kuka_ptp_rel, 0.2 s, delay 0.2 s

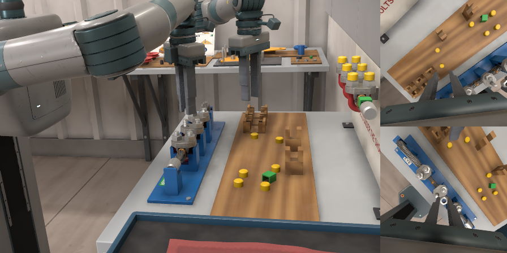R joints 99 17 -83 106 -79 97 -135, 517 4 135, 1 0 -100, 71 -70 1, 23. L joints 97 30 -83 89 -85 100 -147, 656 155 131, 0 0 -100, -45 -89 0, 35. Torso joints 613. Camera 818 -1006 447, -27 91 -33, 96 26 -6

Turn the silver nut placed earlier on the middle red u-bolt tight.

R: PTP_REL {A1 -0.27, A2 -0.15, A3 -0.17, A4 0.07, A5 -0.33, A6 -0.16, A7 0.17}
R: GRIP(1.1)
L: PTP_REL {A1 0.00, A2 0.05, A3 0.01, A4 0.06, A5 0.01, A6 -0.01, A7 0.02}
